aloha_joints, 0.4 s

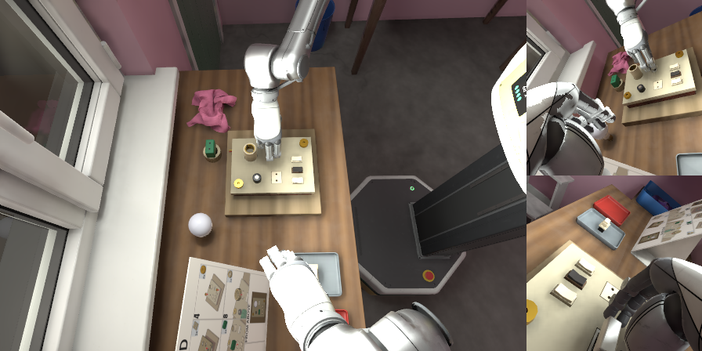R joints 61 52 -78 106 93 -42 -35, 572 -107 102, 0 0 -100, -1 100 0, 34, tips 14 26 134, 25 76 135, 7 76 135, -11 45 61. L joints 27 65 -17 129 83 -74 -5, 532 268 286, 0 0 -100, -50 87 0, 104, tips 9 10 133, 25 -112 135, 6 -113 135, -11 -113 131. Torso joints 800. Base. Camera 578 290 871, 2 -37 -93, -100 0 -3
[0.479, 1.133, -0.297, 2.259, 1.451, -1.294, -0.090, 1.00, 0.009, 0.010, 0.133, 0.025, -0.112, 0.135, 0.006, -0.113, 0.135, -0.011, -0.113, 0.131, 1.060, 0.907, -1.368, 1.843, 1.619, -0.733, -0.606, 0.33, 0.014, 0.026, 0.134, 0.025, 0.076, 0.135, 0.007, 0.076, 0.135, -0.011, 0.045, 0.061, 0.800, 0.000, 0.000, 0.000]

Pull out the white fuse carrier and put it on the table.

[0.480, 1.132, -0.299, 2.257, 1.451, -1.295, -0.091, 1.00, 0.009, 0.010, 0.133, 0.025, -0.112, 0.135, 0.006, -0.113, 0.135, -0.011, -0.113, 0.131, 1.083, 0.927, -1.349, 1.871, 1.636, -0.757, -0.585, 0.19, 0.016, 0.051, 0.126, 0.024, 0.061, 0.132, 0.007, 0.063, 0.131, -0.011, 0.046, 0.060, 0.800, 0.000, 0.000, 0.000]
